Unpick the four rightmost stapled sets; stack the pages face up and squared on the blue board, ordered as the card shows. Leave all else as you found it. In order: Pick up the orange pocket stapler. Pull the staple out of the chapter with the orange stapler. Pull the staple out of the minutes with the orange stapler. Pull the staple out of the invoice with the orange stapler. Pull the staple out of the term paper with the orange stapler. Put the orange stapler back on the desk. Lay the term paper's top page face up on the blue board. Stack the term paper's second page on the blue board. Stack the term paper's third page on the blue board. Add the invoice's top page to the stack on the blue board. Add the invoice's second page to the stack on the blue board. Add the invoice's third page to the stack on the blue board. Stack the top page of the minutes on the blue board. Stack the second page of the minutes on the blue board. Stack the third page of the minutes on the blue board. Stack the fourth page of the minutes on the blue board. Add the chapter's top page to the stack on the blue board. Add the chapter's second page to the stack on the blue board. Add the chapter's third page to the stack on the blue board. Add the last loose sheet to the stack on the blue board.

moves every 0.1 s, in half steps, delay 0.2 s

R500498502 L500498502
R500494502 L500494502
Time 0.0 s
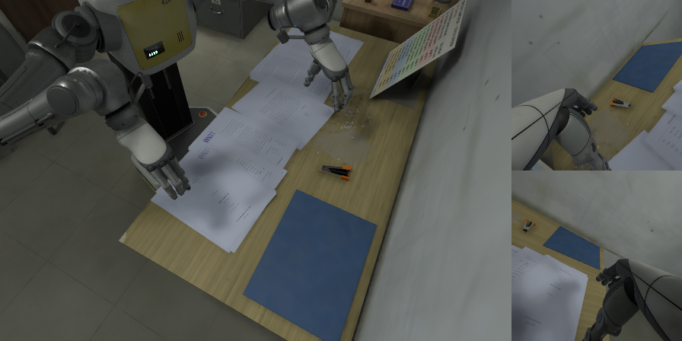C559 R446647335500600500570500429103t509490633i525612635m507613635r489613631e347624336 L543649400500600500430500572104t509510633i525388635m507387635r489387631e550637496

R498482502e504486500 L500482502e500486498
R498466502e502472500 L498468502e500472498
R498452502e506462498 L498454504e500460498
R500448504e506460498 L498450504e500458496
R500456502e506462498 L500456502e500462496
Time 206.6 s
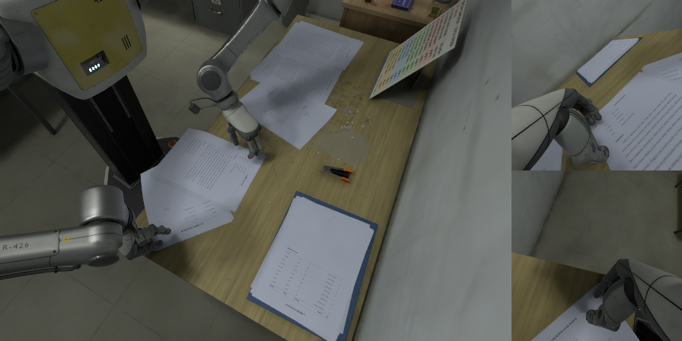C559 R436686307549577542442564450013t515529634i516570635m507547580r489544571e353599272 L488683377500600500421500561048t513481634i526417635m507417635r489456571e519582445

L500520502
L498514502
L498506498e498502490
Ri499510501 L491506478
Ri499510501 L484506457500502500500
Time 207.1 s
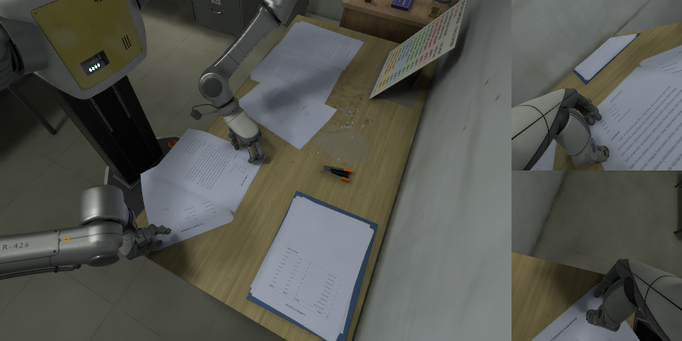C559 R436686307549577542442564450013t515529634i516571635m507547580r489544571e353599272 L488688377500600500421500561048t513481634i526417635m507417635r489456571e519587444

L478504445500504502500
L478504443500504502500e482500443
L478504443500504500500e482500443
Ri498511502 L478504443500504500500i500499501m500499501e480508447
L478504443500504502500e480506451
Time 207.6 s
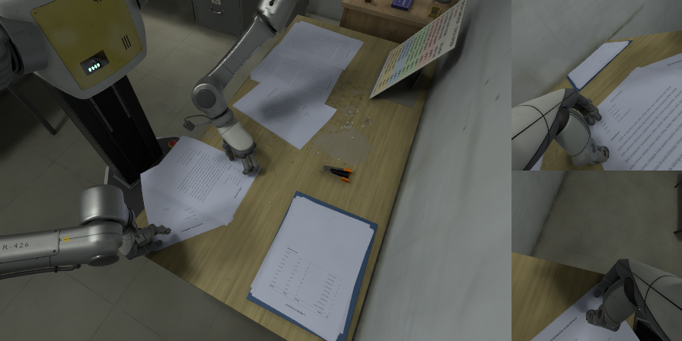C559 R436686308549577542442564450014t515529634i516571635m507547580r489544571e353599272 L484688365500600500422500563048t513482634i526418635m507418635r489456571e516587434

L480504443500504502500i500498500
L480506443500504500500m501498501
R500500500 L480506449m501498500
R500484500 L487504466
R502468508i499511501 L494504488500502502500
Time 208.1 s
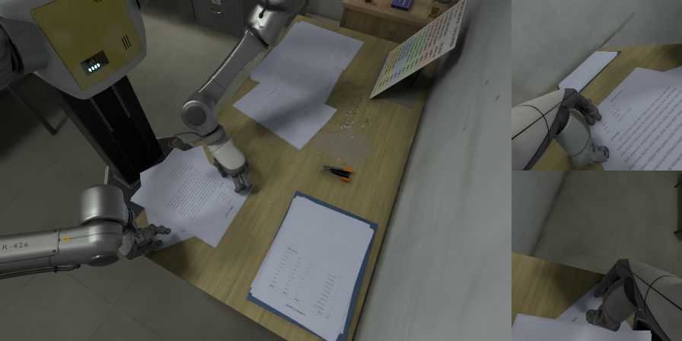C559 R436686307549577542442564450014t515529634i516572635m507547580r489544571e353599272 L478688350501600500424501565048t513482634i525418635m507418635r489456571e511588421

R512462542
R523464575i501495499
R528470593i501491499 Lm500499501
R527472589i501491499
R516482555
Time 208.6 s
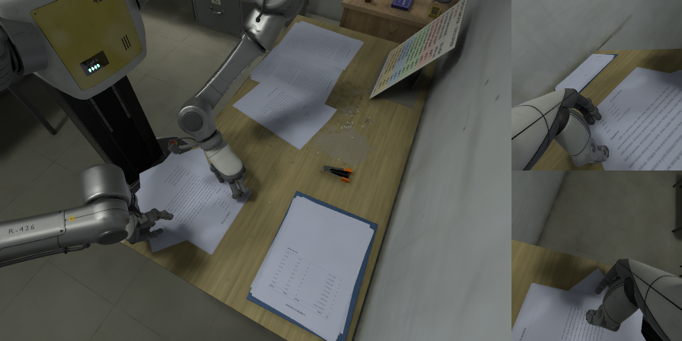C559 R439679317549577542442564450017t515529634i516579636m507547580r489544571e357598272 L477688347500600500425500566048t513481634i526417635m507416635r489456571e509589418

R505492522 Li500499501
hold
hold
R500500502 Lt500501499
hold
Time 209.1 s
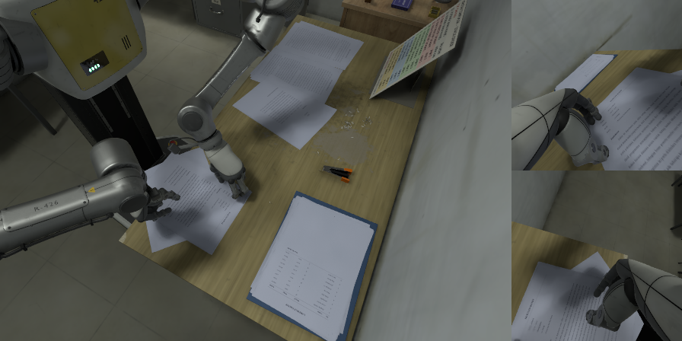C559 R442676327549577542442564450014t515529634i516573636m507547580r489544571e366599272 L477688347500600499425501566048t513481634i525417636m507417635r489456571e509589418

R502500502 Li500499500
R502500502 Lt500500501
Lt500500501
hold
hold
R504504504 L500482502m501500500e498476498
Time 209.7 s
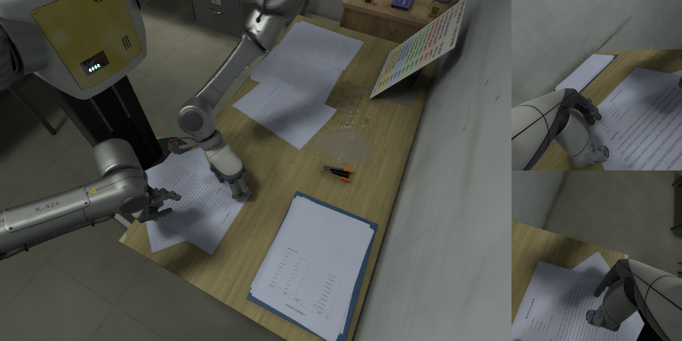C559 R442676327549577542442564450014t515529634i516573636m507547580r489544571e367600272 L477688347500600499425501566048t513481634i525417636m507417635r489456571e509589418

R508508506 L498462506502502500500t500498500i500502500m500502500
R510510506 L487466519500514500500t501495500i500507500m500506500
R508508506 L473486533500528500500t501492500i500510500m499509500
R508508506 L466498541498534500500t502490500i500511500m500510500
R510508506 L466500541498536500500t502489500i500510500m500510500e515502531
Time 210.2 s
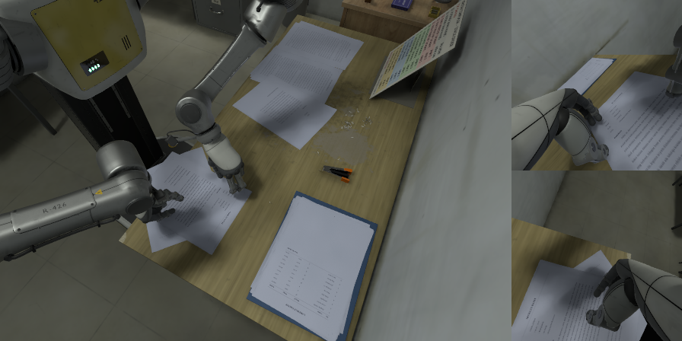C559 R444678327549577542442564450014t515529634i516573636m507547580r489544571e368601273 L475683349500600500430501571041t514478634i526421636m507421636r489456571e509583419

R510510504 L466500541498536500500t502490500m500510499e513498530
R510510504 L468500541498536500500t501495500i500507499m500506499
R508510504 L466502541498536500500t500497500m500505500
R508510506 L468502539498536500500t500495499i500504499m500502500
R506510506 L468502539498536500500t502480493i498510497m499509496r500500497
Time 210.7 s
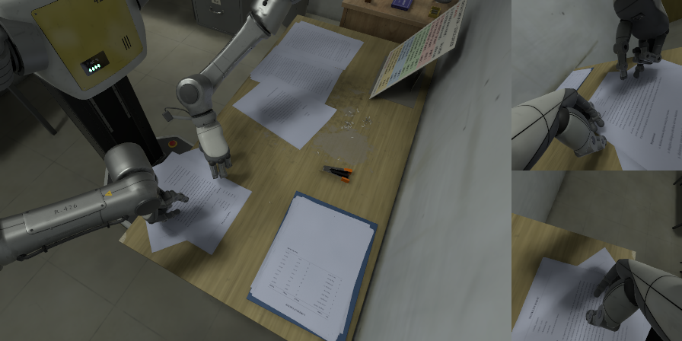C559 R446681328549577542442564450014t515529634i516573636m507547580r489544571e371603273 L467683359501600498456502590014t516465634i526435635m507435635r489456571e513584427

R504510504 L468500539498536502500t500499500i500500501m500501500r500501500e511498532
R502508502 L468500541498536500500t500497499i500501500m500503499r500500499
R502508502 L468500541498536500500t498508503i501496501m501496502r500500502
R502508502 L466502541498536500500
R500508502 L468504539500534500500r500500501
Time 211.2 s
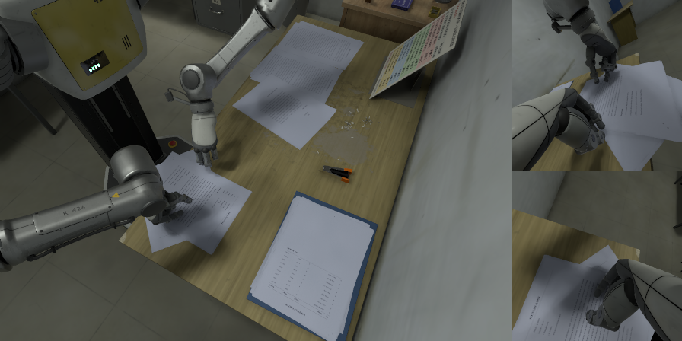C559 R448684328549577542442564450014t515529634i516573636m507547580r489544571e373605274 L458684369501600495488505599000t518457632i525440635m507440634r489457570e516585435

R498506502 L473520531500528502500e503518514
R498504500 L483532521500518502500e506528512
R495502486 L490526512500510500500e504524506
R493502466e478488495 Le500512502
R490500448
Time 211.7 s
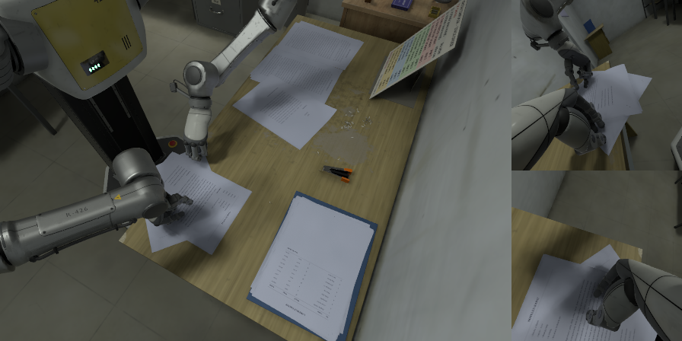C559 R448686328549577542442564450014t515529634i517571635m507547580r489544571e373607274 L451688377500600495512505599008t517461634i526437635m507437635r489457571e518589440

R489500434 L500504500t499503501
R487502432i499503501
R487504430 Lt499504501
R487502430i499504501
R489502428i499505501
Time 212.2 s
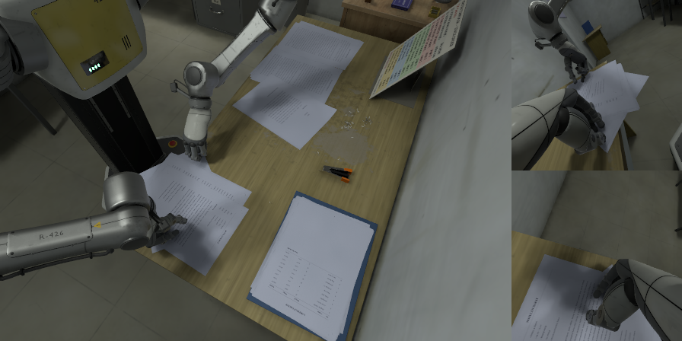C559 R445686313548577542442564450013t515529634i517569635m507547580r489544571e364603272 L451688377500600495513505599007t517460634i526437635m507437635r489457571e518590440

R489502430i499506501 Lt499505501
R489502434i499507501
R492500460 Lt499505501
R495498484500500498500i499508501 Lt499506501
R498486498506498492500i499509501
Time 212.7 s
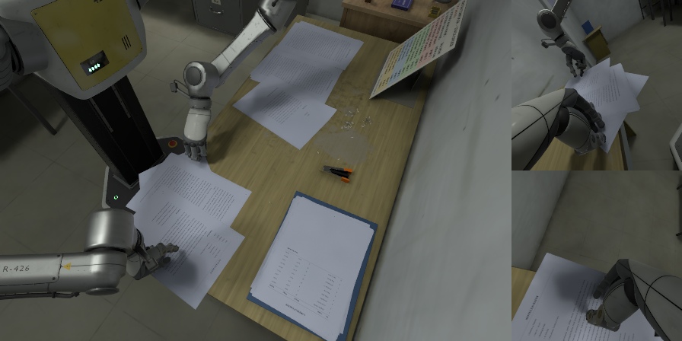C559 R443687295548577542442564450012t515529634i516569635m507547580r489544571e355601272 L451688377500600495513505599007t517460634i526437635m507437635r489457571e518590440

R492474494513496485500 Lt499506502
R479476477521492481500 Lt499504501
R466486461525488479500i500497500 Lt500498499i499502499m499502499r500500499
R462494451527484477500i500495500 Lt500493498i499504499m499504499r500500497
R462498449529484475500 Lt500494498r500500497
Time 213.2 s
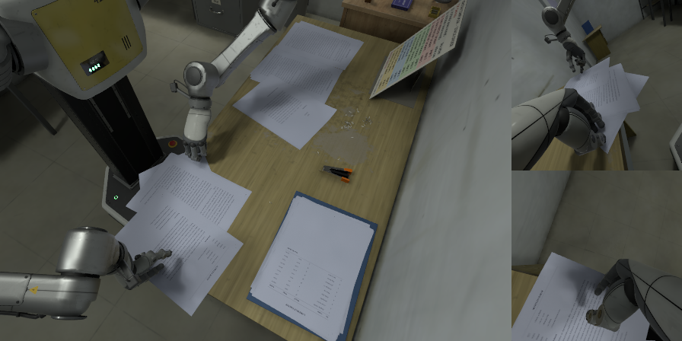C559 R440682291554566552451575456017t515529634i516577636m507547580r489544571e347599273 L451689377500600495513505599008t517461634i526437635m507437635r489457571e518590440

R462498449529484475500 Lt500493498i500503499m500503499r500500497
R462500449529484475500 Lt499499500i500501500m501500500r500500497
R466506457529484475500 Lt499505502i501498501m500498501r500500497
R475518467529486477500 Lr500499498
R485534481529486477500 Lr500499500
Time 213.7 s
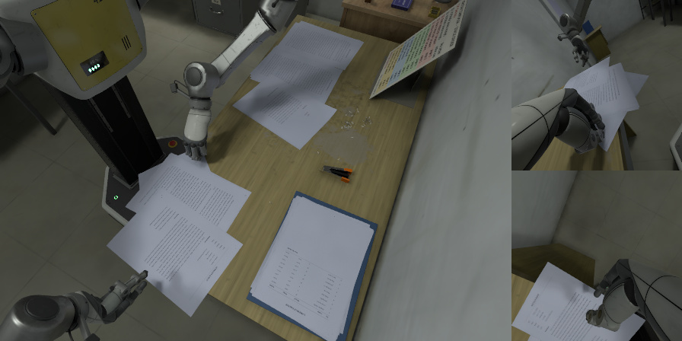C559 R430681278555538574474592472014t515529634i516573636m507547580r489544571e333604276 L451689377500600495513505599000t518455632i525441634m507441634r489457566e518591440

R494546490529484477500e532580507 Lr500500502
R496552496529484477500
R498548498527486479500 Lt499505502r500500502
R500530502517492485500 Lr500500502
hold
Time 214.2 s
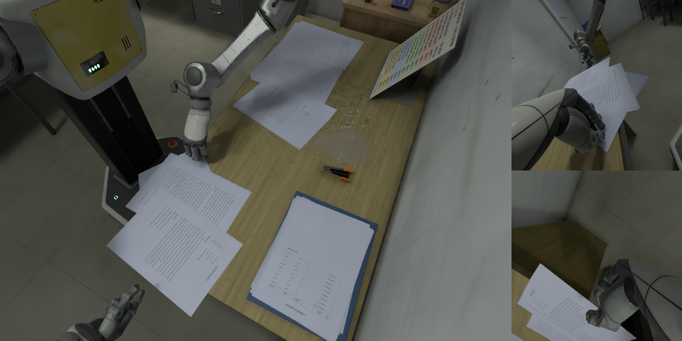C559 R426690274548506587496600495014t515529634i516573636m507547580r489544571e337621277 L451689377500600495513505599000t518456632i525441634m506440634r489456567e518590440

hold
Lr500500501
hold
hold
hold
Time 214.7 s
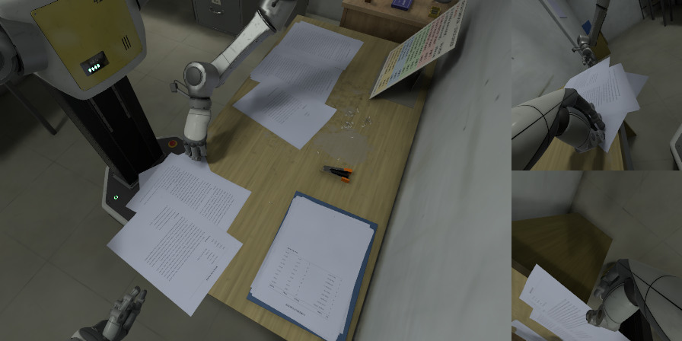C559 R426693274546500589500600500014t515529634i516573636m507547580r489544571e341629279 L451689377500600495513505599001t518456633i526439635m506439635r489456569e518590440

R500496500
hold
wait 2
R495500526500512500500
R494498548500524500500t500502500i500497500
R502496554500520500500t500503499i501494499
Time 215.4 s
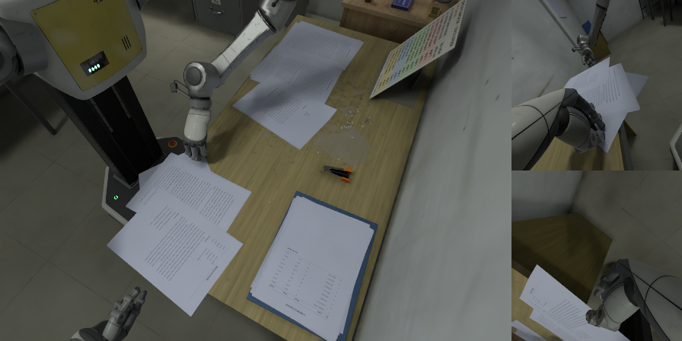C559 R427693274547500588500600500014t515529634i516573636m507547580r489544571e341628279 L451689377500600495513505599001t518456633i526439635m506439635r489456570e518590440

R516496545t501508498i502490497m500500498r500500498
R521498533500502500500t500502500i500496500m500500501r500499500
R515498521t500502501i500498501r500500501
R506498512t500501501i500499501r500500501
Rt501504500i501495500
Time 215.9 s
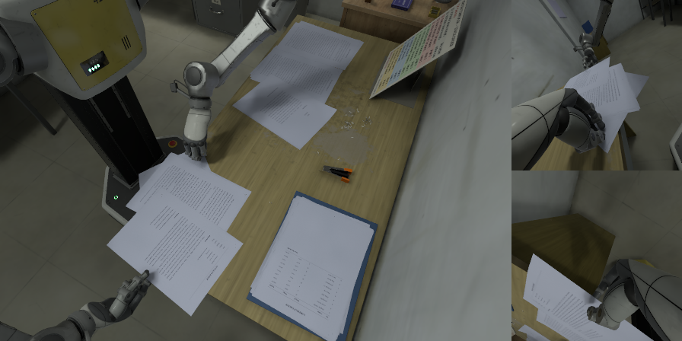C559 R430693284556500583500600500006t516534634i517565635m507546580r489543571e332627280 L451689377500600495513505599001t517457633i526439635m506439635r489456570e518590440

Rt501505500i501495500
Rt501505500i500495500
Rt501504500i500495500
Rt501504500i501495500
Rt501504500i501494499
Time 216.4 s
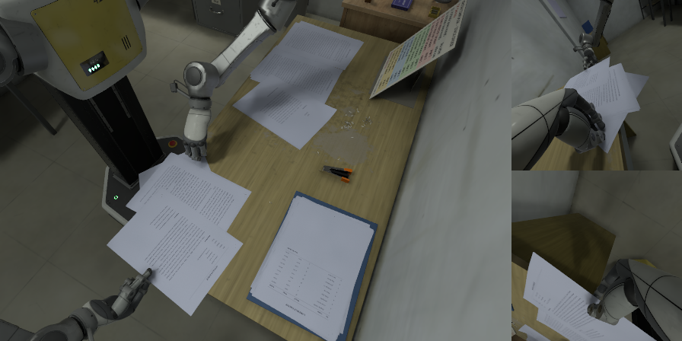C559 R430693285556500583500600500000t517540634i518559636m507547581r489543572e332627280 L451689377500600495513505599001t517457633i526439635m506439635r489456570e518590440

R500492504498500502500t501504500i501494498
R500466504490500506500t501506500
R500438504482502511500t500503499i500497499
R502422506482502511500t501508497i501491497m500500498r500500499
R504420512488502508500t501514495i502485495m500500496r500500497 L500500502
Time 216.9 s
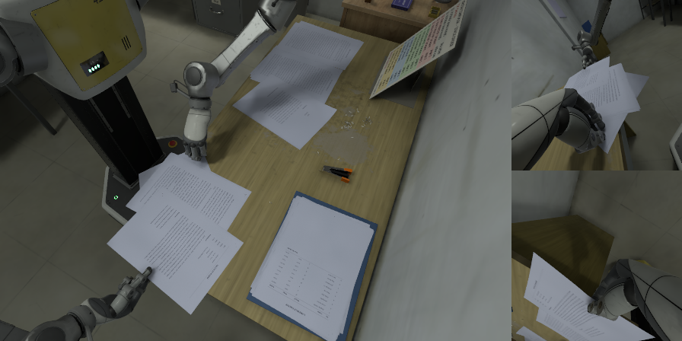C559 R430689285557505582497600496000t517542636i518557636m507547581r489543572e331624280 L451689377500600495513505599002t517457633i526439635m506439635r489456570e518590440

R506416512492502506500t502518494i503483494r500500497e492430492 L502484502
R506414512492502506500t502518494m500500496r500500497e494430494 L504466500
R504410512490502506500t502519494m500500497r500500497e492436498 L522458495t500503500i500498500m501498500r500500502
R504408512490502508500t502519494m500500497r500500497 L540460490
R507402514490502508500t502519494i503484494m500500497r500500497 L553462486e499444532
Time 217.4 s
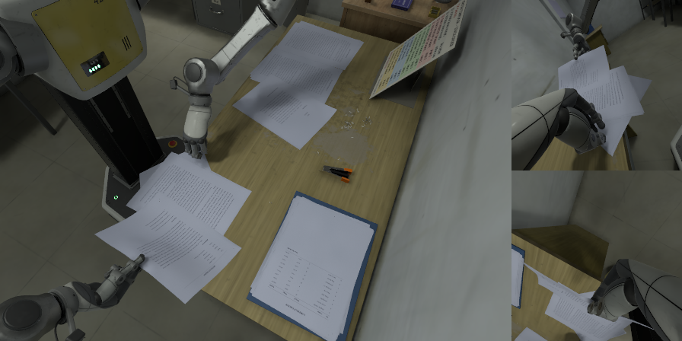C559 R432668288558518579489598486000t517540635i518555635m507547575r489543568e327604277 L452684377500600495513505599005t517460634i526439635m506439635r489456570e518587441

R511400516490504508500t502519493m500500497r500501497 L553466486e499448532
R519396513490508508500t502519493i501483493m500500497r500501497 L553466486e497452530
R527396513490514508500t502519493m500500497r500501497 L553466486e495456528
R543406514492522506500t502519493m500501497r500501498 L555468486e495462528
R559420516494530504500t503521493 L555470486500498500500e495468524
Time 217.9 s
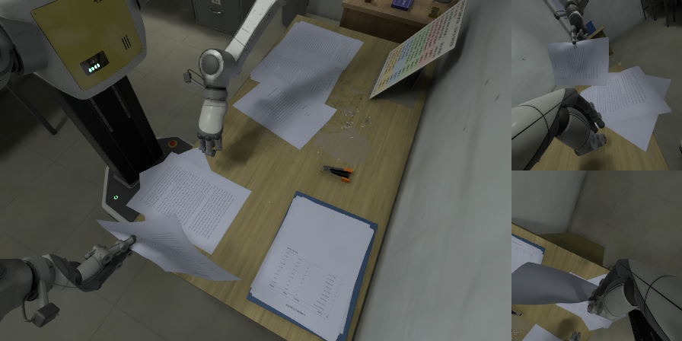C559 R435643290561530574480595477000t517540635i520554635m507547571r489544563e325588278 L465675373500600495513505599009t516462634i526437635m507437635r489456571e518573449

R571440513496536504500t503521493m500501499r500502499 L557476486500496500500e497474522
R572456509498538502500t503521493m500501499 L559482486500496500500e497482516
R574466509500540500500t502521493 L561488486498494500500e496488510
R572470509500540500500t502521493 L561490484498494500500e498494508
R574472511500540500500t502520493 L561496486500494500500e500502504
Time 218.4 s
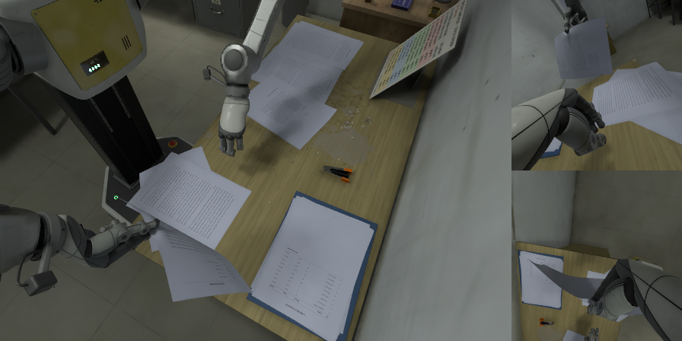C559 R452627292578535551470594481000t517540636i518554635m507548568r489547560e333583276 L481669368500600495511505599009t516462634i526437635m507437635r489456571e517565455

R577476513498540500500t502520493 L561498486500494500500e502506504
R581484513498540498500t502520493 L561500486500492500500
R585490513498540494500t502520493 L561502484500492500500
R587498515498540492500t502520493 L561502484500492498500
R589506517500540490500t502520493 L561500484498492498500
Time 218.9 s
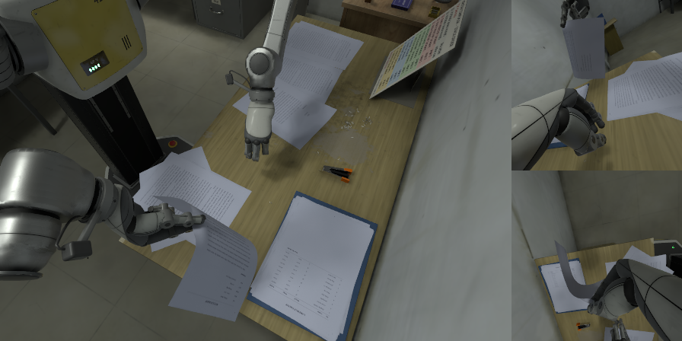C559 R473622293591535521466594492000t517541636i518555635m507549567r489547560e350582273 L497669364499600495505505600009t516462634i526437635m507437635r489456571e517564457

R591516518500538488500t502520493 L559500484498492498500
R593524520497538486500t502520493 L559500484500492500500
R595534520495536484500t502520493 L559500484500492500500
R597542520495536482500t502520493 L561500484498492498500
R597546522495536480500t502520493 L561500486498492498500
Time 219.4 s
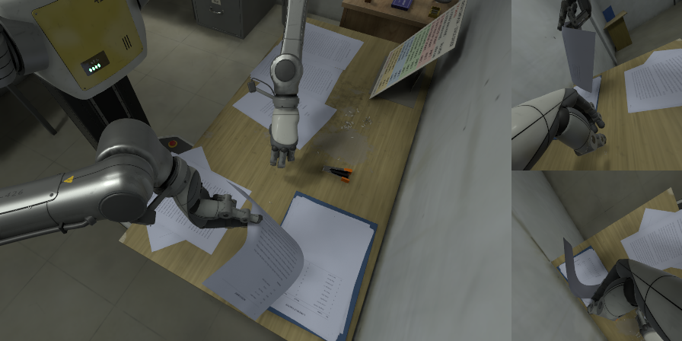C559 R498625295596524488476597501000t517541636i518555635m507549567r489547560e375583274 L513669359500600495498505600009t516462634i526437635m507437635r489456571e517566455

R597548522495536480500t502520493 L559500486500492498500
R597550520495536480500t502520493 L559500484500492500500
R589554521497532482500t502520493 L559498482500492498500
R551572518498520488500t502520493e570552543 L559500482500492498500
R506592512t502520493 L559498484500492498500
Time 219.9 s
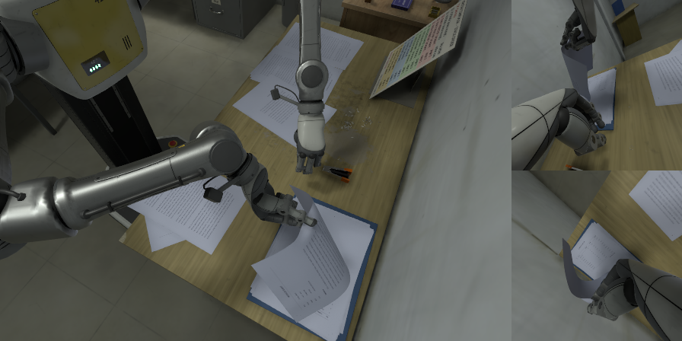C559 R524636299591507458493600502000t517541636i518555635m507549567r489547560e405592284 L530670354500600495491505599009t516462634i526437635m507437635r489456571e517569452

R480600507500502502500t502520493 L559498484500492500500
R474600507504502506500t502520493 L559496480498494498500
R474598509506500510500t502520493 L559502482500494498500
R474594513507500514500t502520493e498542508 L557502484500492498500
R472582513509500518500t502520493e502532510 L536500491
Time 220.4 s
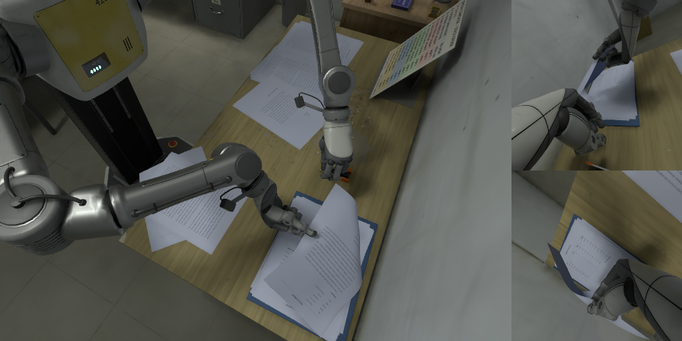C559 R526660301588506452495600503000t517541636i518555636m507549567r489547560e413606289 L546670349501600495485505599009t516462634i526437635m507437635r489456571e517572446

R470570513511500522500t502520493e504524510
R470554513513500526500t502520493e506516508
R474536511515500527500t502520493e508508508 L494496494
R476520511515500525500t502520493e508500506 L484498459
R478510507513500522500t502520493 L477498425
